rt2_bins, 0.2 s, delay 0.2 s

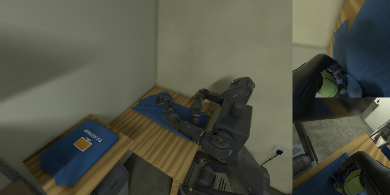R 210 -31 820, 0 -4 -100, -35 94 -4, 19, tips 15 29 124, 21 63 125, 4 63 125, -13 62 121, -28 64 109. L 644 -184 818, 57 7 -82, -21 98 -6, 14, tips 14 -32 125, 21 -63 125, 4 -60 125, -13 -60 122, -28 -63 109. Base. Camera 107 793 1745, 46 -65 -60, -83 -56 -2

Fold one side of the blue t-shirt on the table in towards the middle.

0 127 128 127 128 128 128 233 128 129 128 128 126 128 128 126 128 128 126 128 129 126 128 128 129 128 128 128 128 255 128 126 128 128 130 128 128 130 128 128 131 128 129 131 128 128 128 128
